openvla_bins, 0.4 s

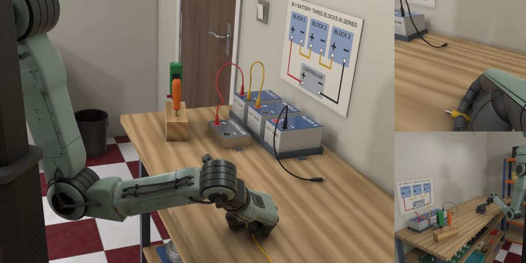R 117 231 1178, -17 67 72, 96 -4 27, 0, tips 23 43 127, 25 67 129, 8 53 83, -14 49 75. Base. Camera 1530, 4 -91 -40

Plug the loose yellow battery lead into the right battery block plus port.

128 121 127 128 128 128 0 128 128 128 128 128 128 128 128 124 128 129 125 128 128 128
